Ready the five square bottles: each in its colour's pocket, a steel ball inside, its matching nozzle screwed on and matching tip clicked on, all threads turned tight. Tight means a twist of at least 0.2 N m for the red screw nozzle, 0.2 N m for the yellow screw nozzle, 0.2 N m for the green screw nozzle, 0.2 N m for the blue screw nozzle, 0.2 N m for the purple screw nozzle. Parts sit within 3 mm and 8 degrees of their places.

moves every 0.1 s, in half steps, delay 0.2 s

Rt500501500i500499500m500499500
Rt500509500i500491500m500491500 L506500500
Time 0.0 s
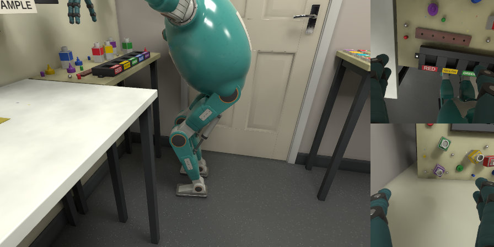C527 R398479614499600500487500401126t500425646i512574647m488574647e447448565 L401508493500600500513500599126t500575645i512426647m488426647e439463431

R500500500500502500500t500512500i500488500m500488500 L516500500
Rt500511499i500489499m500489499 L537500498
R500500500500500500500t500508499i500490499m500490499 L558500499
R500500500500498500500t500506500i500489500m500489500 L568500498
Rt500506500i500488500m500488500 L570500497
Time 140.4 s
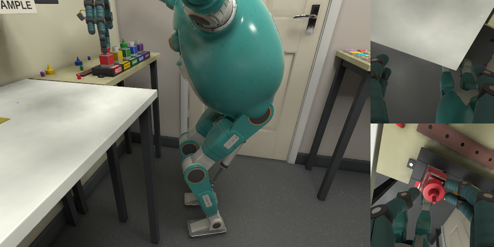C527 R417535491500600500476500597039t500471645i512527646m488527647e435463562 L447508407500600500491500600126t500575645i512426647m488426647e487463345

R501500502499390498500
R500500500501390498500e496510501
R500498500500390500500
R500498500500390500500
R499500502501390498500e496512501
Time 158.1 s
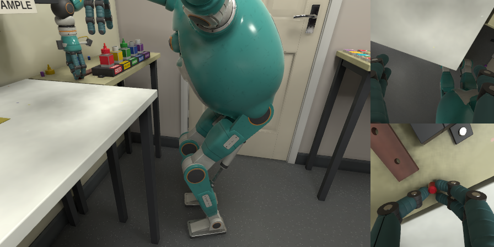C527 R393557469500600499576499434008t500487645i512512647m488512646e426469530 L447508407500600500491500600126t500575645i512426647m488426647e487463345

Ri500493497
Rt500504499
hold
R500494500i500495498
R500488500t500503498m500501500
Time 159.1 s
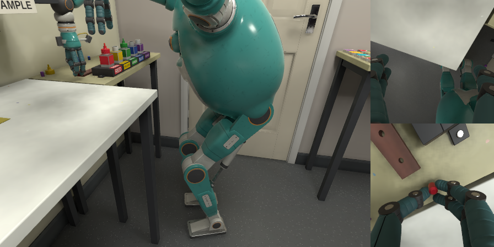C527 R393553469500600499576499435004t500489645i512512647m488508645e427467531 L447508407500600500491500600126t500575645i512426647m488426647e487463345

R541424536501450498500
R547424541501442498500i500494498
R547428541499440498500t500502499i500495498m500501500e530460556
R547440541499442498500t500501500m500502501e527470555
R547454541502442499500i500496499
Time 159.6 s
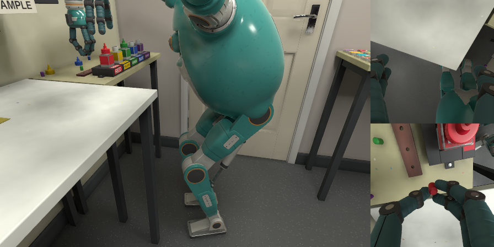C527 R403534477500600499595499469003t500490645i512512647m488507645e432457543 L447508407500600500491500600126t500575645i512426647m488426647e487463345

R544476540502444499500t500501500i500497499m500502501
R541490536499448498500
R530498527499462498500
R517500516501476498500t500501499m500501500
R508500506i500498499
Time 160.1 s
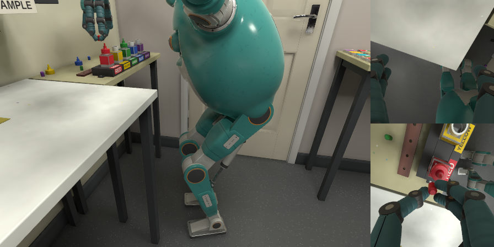C527 R414523487500600499598500518005t500488646i512512647m488509646e438453558 L447508407500600500491500600126t500575645i512426647m488426647e487463345

R502500501500498500500
Ri500497499
Rt500504499i500495498m500499500
R500502500499500498500t500505498i500494497m500497499
R498506501496500495500
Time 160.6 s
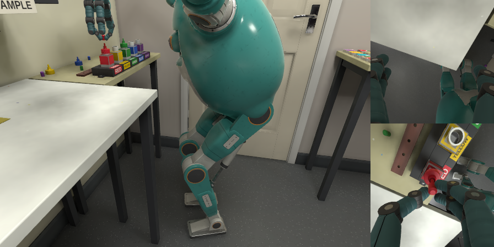C527 R418523490501600499594499533006t500488645i512512647m488510646e439453560 L447508407500600500491500600126t500575645i512426647m488426647e487463345

R496510501495500491500i500495498m500499499
R498516501496500493500t500503499
R500522500i500494498
R502520499t500504499i500493498m500499500
R500514500t500505498
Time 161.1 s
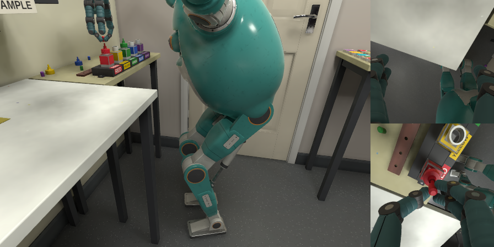C527 R417525490506600496594496533004t500489645i512512647m488508645e438456561 L447508407500600500491500600126t500575645i512426647m488426647e487463345

hold
R500502500t500503499i500494498
Rt500502500i500495498m500501501
Rt500501500m500502501
Rt500501500i500496498m500502501
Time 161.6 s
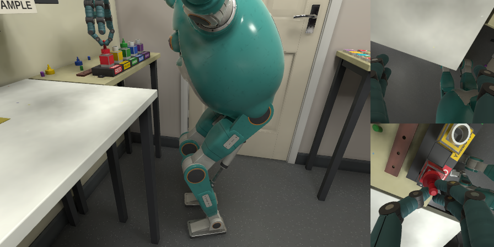C527 R417529490506600496594496533003t500490645i512512647m488507645e438457561 L447508407500600500491500600126t500575645i512426647m488426647e487463345

hold
Rt500501499i500498499
R500500500500502500500t500501500i500499500
Rt500499500i500501500
Rt500498500i500502500m500502500
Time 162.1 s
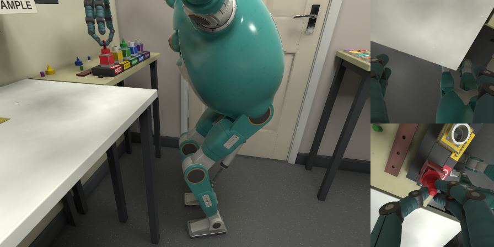C527 R417529490506600496594496533005t500488646i512512647m488509646e438457561 L447508407500600500491500600126t500575645i512426647m488426647e487463345

R500500500500498500500t500497500i500503500m500503500
Rt500496500i500504500m500505500
R500500500501500502500t500491500i500508500m500510501
R500490500504500507500
R504480501507500511500m500507500
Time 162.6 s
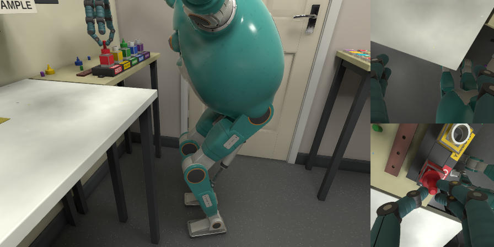C527 R417529490506600496594496533011t500485646i512515647m488512646e438457561 L447508407500600500491500600126t500575645i512426647m488426647e487463345

R512470505506500507500e516472498
R517466510e519476507
R523478515m500501500
R526494518
R516506512
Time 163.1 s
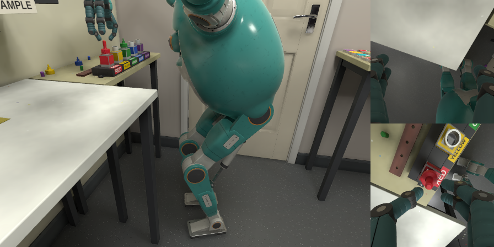C527 R420523491500600500594500533027t500477646i512522647m488521646e441452561 L447508406500600500491500600126t500575645i512426647m488426647e487463345

R505510505
R502516499
R500520500
R500526500t500499500
R502532501
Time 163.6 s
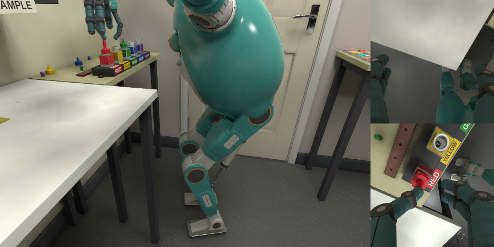C527 R423523493500600500594500533026t500478645i512522647m488521646e442452564 L447508407500600500491500600126t500575645i512426647m488426647e487463345

Rt500495502
hold
Rt500492504
Rt500492505
Rt500491505
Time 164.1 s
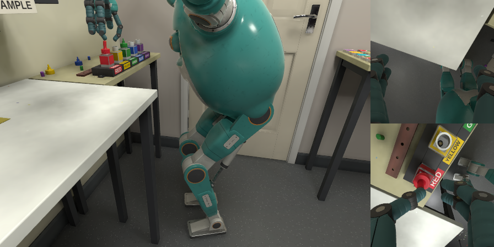C527 R423524493498600499594502533023t500482642i512522647m488521646e442453565 L447508407500600500491500600126t500575645i512426647m488426647e487463345

Rt500490505
Rt500489505
R502528501t500489505
Rt500488505
Rt500488505
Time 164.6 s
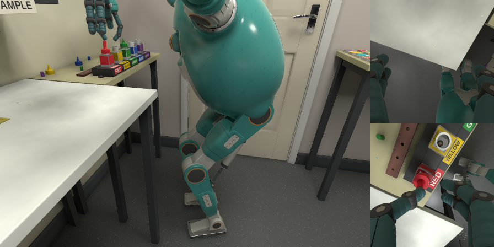C527 R423524493497600499594503533024t500481643i512522647m488521646e442453565 L447508407500600500491500600126t500575645i512426647m488426647e487463345

Rt500487506
Rt500486506
hold
Rt500485505
hold
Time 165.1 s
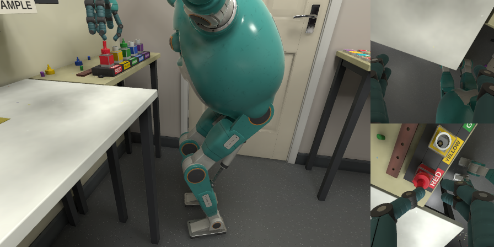C527 R423524493497600499594503533024t500480645i512522647m488521646e442453565 L447508407500600500491500600126t500575645i512426647m488426647e487463345

Rt500486504
Rt500485504
hold
hold
R499532502
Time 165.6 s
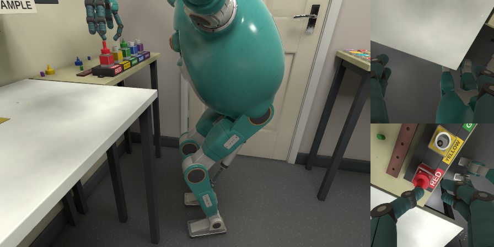C527 R423524493497600499594503533026t500478646i512522647m488521646e442453565 L447508407500600500491500600126t500575645i512426647m488426647e487463345

R496532501t500486503
R494532500
R494532500
R494530502t500485504
R496530501
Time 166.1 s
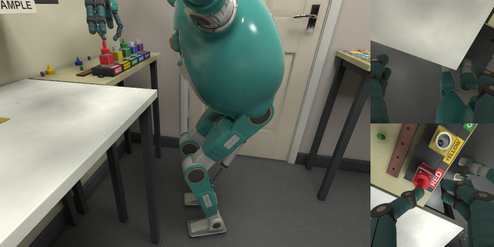C527 R423524493497600499594503533025t500479645i512522647m488521646e442453565 L448508407499600500491500600126t500575645i512426647m488426647e487463345

R496530501
hold
Rt500483505
hold
R497528503t500482505
R501514504
R505496505
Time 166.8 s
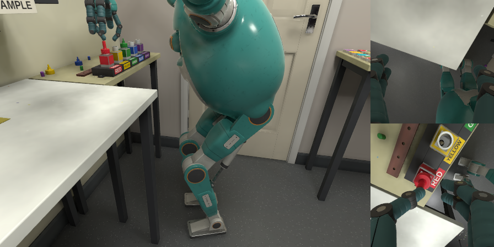C527 R422524493498600499594503533024t500481644i512522647m488521646e441453564 L447508407499600500491500600126t500575645i512426647m488426647e487463345

R497486505503502495500
R485484504501506498500
R467484507501512498500t500507498
R449490512500518500500t500512497e499498496
R438504517500522500500t500512497
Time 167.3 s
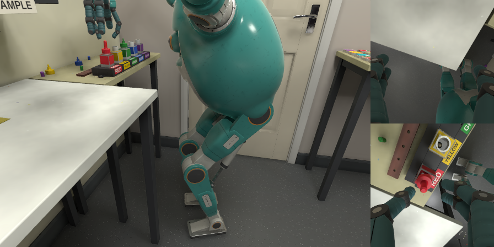C527 R421521494500600500595500531041t500464649i512522647m488521646e442452565 L447508406500600500491500600126t500575645i512426647m488426647e487463345

R432514517500524500500
R430538517500524500500
R432558517500524500500
R432574517500524500500
R431582515501524502500
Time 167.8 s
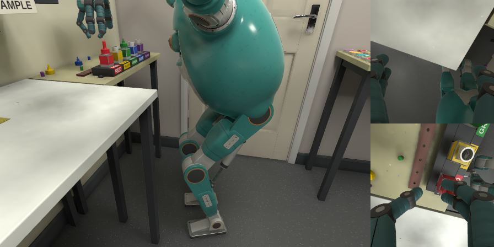C527 R404524498500600500599500511028t500477646i512522647m488521646e439455563 L447508407500600500491500600126t500575645i512426647m488426647e487463345

R436584515501524502500e473538478
R440578514501522502500
R453560511501516502500
R471540508500510500500
R485518504498506501500
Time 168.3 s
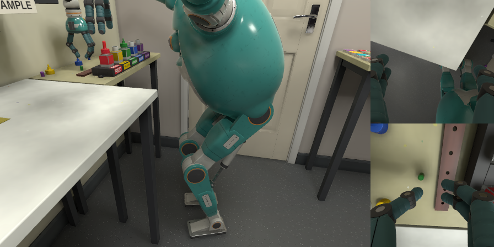C527 R386545503501600500599499488028t500477646i512522647m488521646e432467558 L447508407500600500491500600126t500575645i512426647m488426647e487463345

hold
R500500500
hold
R500502500t500503500i500496499m500498500
R500512500t500511500i500489499m500490500
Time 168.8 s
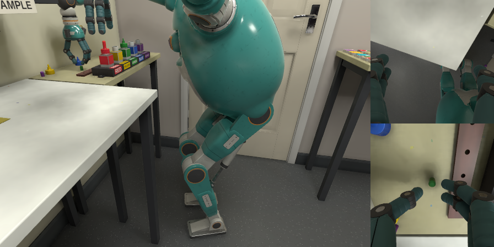C527 R382550504500600500599499483028t500477646i512522647m488521646e430470556 L447508407500600500491500600126t500575645i512426647m488426647e487463345

R501526498t500503499i500497499m500498500
R501532498t500501500i500499500m500499500
R502528499t500505500i500496500m500495500
R500516500t500504500i500496500m500495500
R500506500t500505500i500495500m500495500
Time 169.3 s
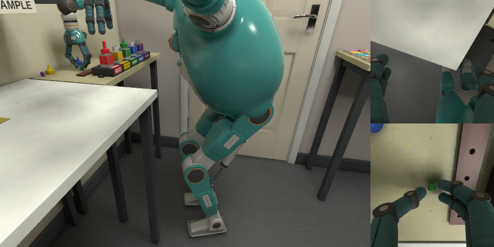C527 R382556504501600500599499483018t500482645i512516646m488517646e429472556 L447508407500600500491500600126t500575645i512426647m488426647e487463345

Ri500499500m500499500
R500500500t500505498i500497499m500497499
Rt500506497i500495498m500496498
Rt500505498
R500496500i500494498m500497499
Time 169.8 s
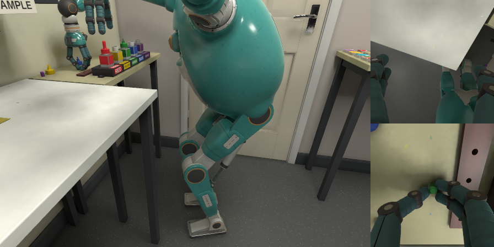C527 R382557504500600500599500483007t500488645i512513646m488511646e429473556 L447508407500600500491500600126t500575645i512426647m488426647e487463345

R500490500
R507484504500490500500
R518480512500476500500
R534466524500452500500
R551452536500428500500
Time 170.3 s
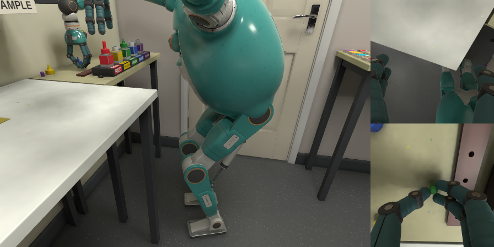C527 R383555504500600500599500489004t500489644i512512646m488508645e429472557 L447508406500600500491500600126t500575645i512426647m488426647e487463345

R561442541500414500500e544464563
R567438546501408498500
R568436546501406498500
R568436546499404498500
R567438546499404498500
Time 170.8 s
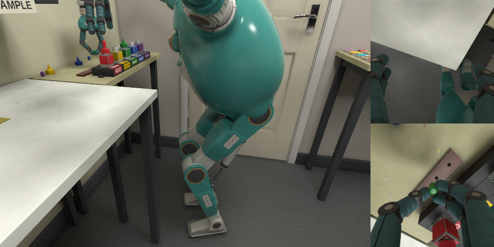C527 R397542513500600500586500551004t500489644i512512646m488507645e439465572 L447508407500600500491500600126t500575645i512426647m488426647e487463345

R567440546501404498500
R568452546501404498500e557496551
R568468546501404498500e558500546
R559482540501414498500
R551494534501428498500
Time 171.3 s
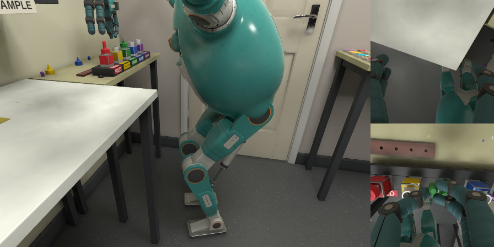C527 R418525527499600500503500600004t500489644i512512646m488507645e456463589 L447508407500600500491500600126t500575645i512426647m488426647e487463345

R533500522501452498500
R516500512499476498500
R505500505499490498500
hold
hold
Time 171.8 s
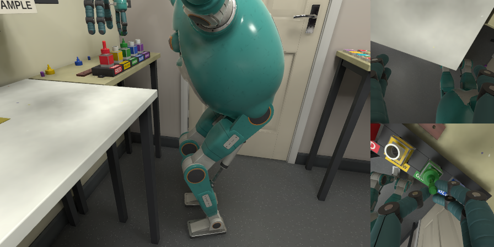C527 R428523534500600500457500590004t500489644i512512646m488507645e466466597 L447508407500600500491500600126t500575645i512426647m488426647e487463345

R500502494504500505500
R501502489508500512500
R500500492
R499498496501500504500
R500500500
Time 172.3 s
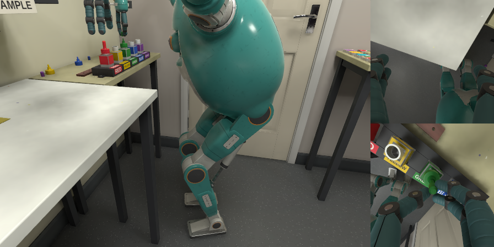C527 R428523532495600504456494589004t500489644i512512646m488507645e465465597 L447508407500600500491500600126t500575645i512426647m488426647e487463345

hold
hold
hold
R500504500t500503499i500493497
R500510500
R502518499
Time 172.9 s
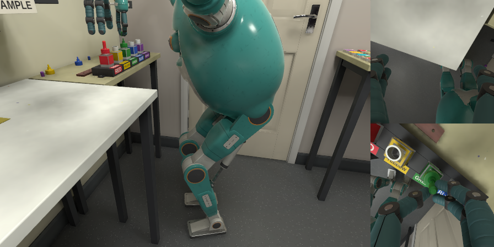C527 R428523532494600504456494589004t500489644i512512646m488507645e465465596 L447508407500600500491500600126t500575645i512426647m488426647e487463345

R501520502
R501518502
R500514500
hold
hold
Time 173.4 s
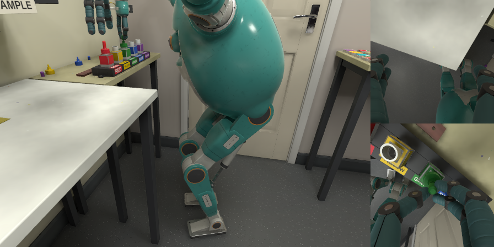C527 R428528533494600504456494589004t500489645i512512646m488507645e465466597 L447508407500600500491500600126t500575645i512426647m488426647e487463345

hold
R500500500500502500500t500502499i500497499
Rt500501500i500499500
Rt500498500i500501500m500502500
R500502500499498498500t500497500i500503500m500503500
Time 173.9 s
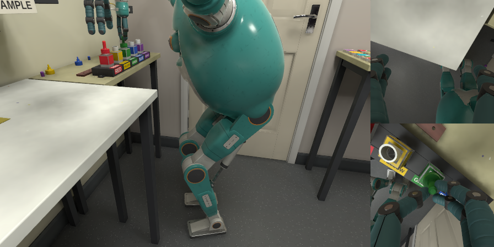C527 R428528532494600504456494590004t500489645i512512646m488507645e465466597 L447508407500600500491500600126t500575645i512426647m488426647e487463345

Rt500496500i500504500m500505500
R500500500t500492500i500508500m500509501
R498490501496500495500t500492500m500510501
R497478503493500489500m500508501
R492470508495500491500m500505501
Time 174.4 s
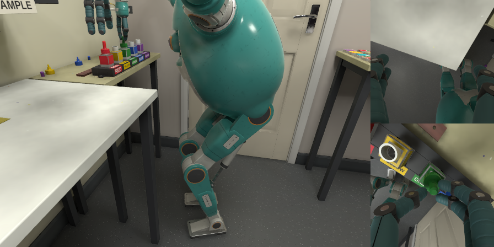C527 R428528532495600503456495589017t500482645i512518646m488514645e465466597 L447508407500600500491500600126t500575645i512426647m488426647e487463345

R488468516
R483478521t500499501
R480494524
R486506516
R495512505
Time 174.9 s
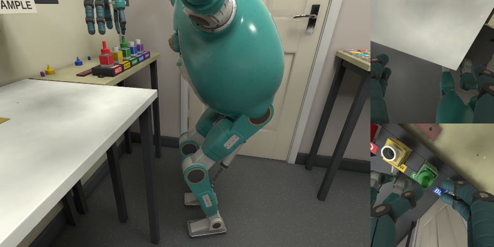C527 R425522536500600500455500590027t500478645i512521646m488521646e466466597 L447508407500600500491500600126t500575645i512426647m488426647e487463345

R500516500
R500520500
R500524500t500499500
R499530502
R499530504t500495502
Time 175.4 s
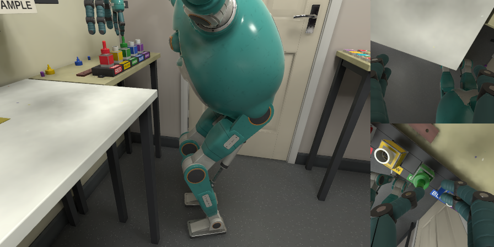C527 R424524537500600500455500589024t500481644i512521646m488521646e467467598 L447508406500600500491500600126t500575645i512426647m488426647e487463345

Rt500493504
Rt500492504
Rt500490505
Rt500489506
R499526504t500489506
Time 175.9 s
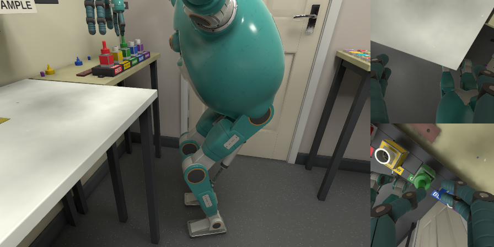C527 R424525537500600499455501589022t500482642i512521646m488521646e467468598 L447508406500600500491500600126t500575645i512426647m488426647e487463345

R499528504t500488506e499494498
Rt500487506e498498499
R499530504t500486506
Rt500485506
Rt500484506
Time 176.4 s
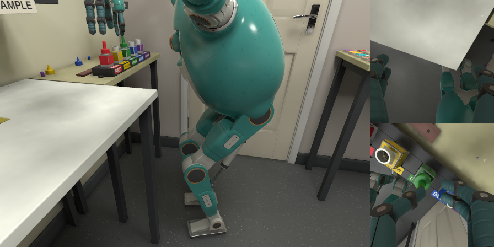C527 R424524537500600498455502589022t500482643i512521646m488521646e467467598 L447508406499600500491500600126t500575645i512426647m488426647e487463345

Rt500483506
Rt500482506
Rt500482506
hold
R499522504t500474504i500508500m500509500
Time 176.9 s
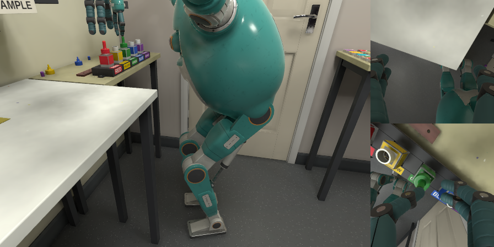C527 R424524537500600498455502589025t500479645i512521646m488521646e467467598 L447508406500600500491500600126t500575645i512426647m488426647e487463345

R501502504t500470502i500510500m500511500
R502492499t500471501
R501494498504502501500
R493492498502512501500t500507499
R483494498501528502500t500516498
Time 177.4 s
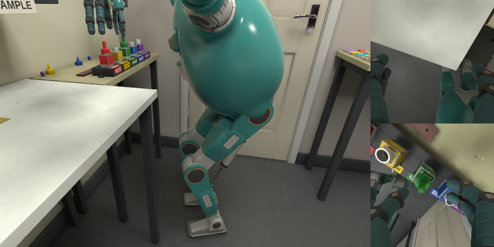C527 R423523538501600499456501590062t500451648i512530646m488531646e467467598 L447508407500600500491500600126t500575645i512426647m488426647e487463345

R468502496501552502500t500516498
R455510494501578502500e474492480
R446518494501592502500e471490477
R443522495501598502500e466494474
R443528495500600500500e463498473
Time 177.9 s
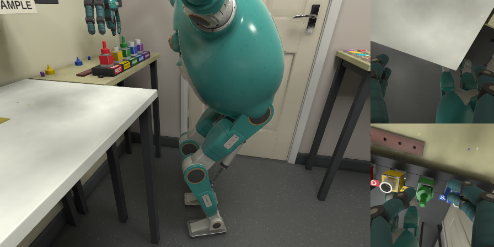C527 R417523537500600500493500600049t500466645i512531646m488532646e463465595 L447508407500600500491500600126t500575645i512426647m488426647e487463345

R442530493501602502500e465498472
R442530493501602502500e465500470
R442528493501602502500e465502470
R442528493501602502500e464504468
R442530493501600502500e466504466
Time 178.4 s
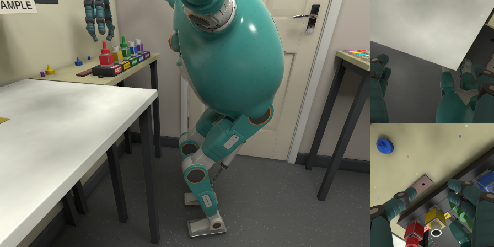C527 R399531535500600500583500556048t500467645i512531646m488532646e453464588 L447508407500600500491500600126t500575645i512426647m488426647e487463345

R444530492501600502500e465506464
R442528493501602502500e467506463
R442528493501602502500e466506460
R443530495501602502500
R445528494501598502500
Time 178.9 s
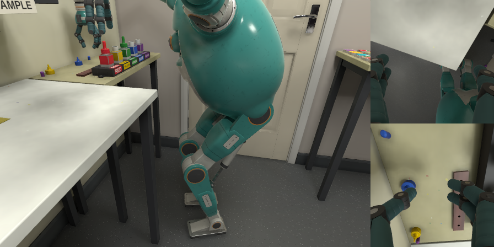C527 R385538534500600500596500473048t500467645i512531646m488532646e443466578 L447508407500600500491500600126t500575645i512426647m488426647e487463345

R446528494501594502500
R455522494501578502500
R470514496501552502500
R485508500500528500500
R496504501500512500500
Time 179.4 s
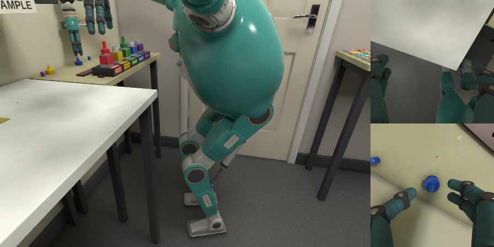C527 R369545532500600500535500406048t500467645i512531646m488532646e434470566 L447508407500600500491500600126t500575645i512426647m488426647e487463345

hold
hold
hold
R499524498t500505500i500495500m500495500
R499546498
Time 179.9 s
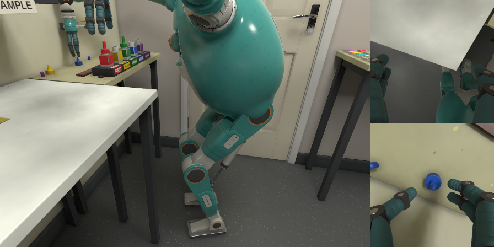C527 R368546532500600500527500404048t500467645i512531646m488532646e433471564 L447508407500600500491500600126t500575645i512426647m488426647e487463345

R500552500t500505500i500495500
R500542500t500505500i500495500m500496500
R502524499t500505500i500495500m500496500
Rt500505500i500495500m500496500
R500500500t500504500i500495500m500496500
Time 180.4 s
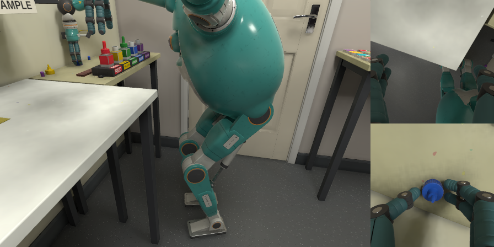C527 R368557532500600500527500404035t500474645i512525646m488526646e431476564 L447508407500600500491500600126t500575645i512426647m488426647e487463345

Rt500504500i500496500m500496500
Rt500499500i500500501m500496500
Rt500503499i500498499m500498499
R500494500t500509497i500493498m500495498
R500488500t500514495i500490496m500492497
R500480500i500491497e503484497
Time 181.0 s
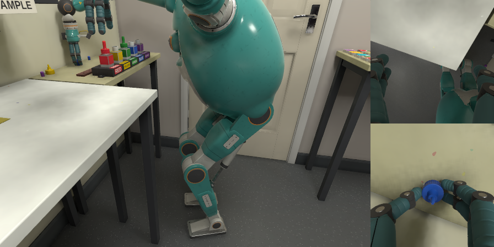C527 R368557532500600500527500404028t500476646i512521647m488522647e431476564 L447508407500600500491500600126t500575645i512426647m488426647e487463345

R500476500t500513496i500490497m500491498
R500484500
Rm500490497
R500500500
Ri500489497m500489497
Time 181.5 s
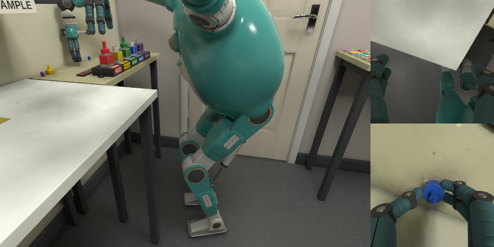C527 R368552532500600500527500404025t500479645i512520646m488522646e432473564 L447508406500600500491500600126t500575645i512426647m488426647e487463345

R500500500500498500500t500514495
R504498501500486500500
R514494505500470500500
R525488510500444500500
R535484513500420500500
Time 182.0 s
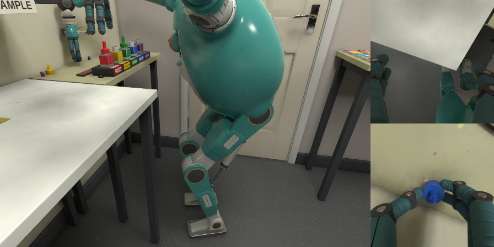C527 R368552532500600500529500404025t500479645i512520646m488521646e432473564 L447508407500600500491500600126t500575645i512426647m488426647e487463345

R541482514499406498500
R544482515499400498500
R544482515499396498500e529490538
R544482515499396498500e530488535
R544480515499398498500
